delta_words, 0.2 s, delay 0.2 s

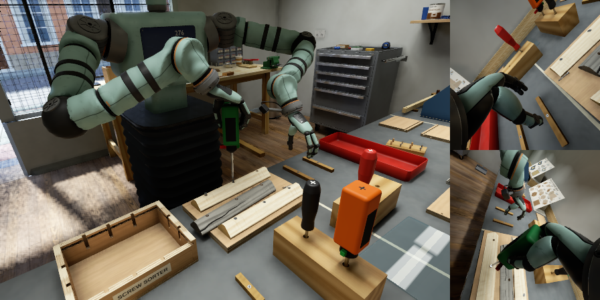R 3 231 636, -1 100 9, 100 0 5, 36, tips 22 16 104, 16 64 105, 3 64 105. L 212 355 723, -1 100 0, -60 -1 80, 58, tips 13 -4 105, 18 -75 106, 3 -75 106. Base. Camera 1251, -2 43 90, 100 5 0

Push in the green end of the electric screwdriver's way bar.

R down 9 near 1 close 15t498524493i501482496m500494498 L right 0 open 1t500500500i500500500m500500500 B500500500
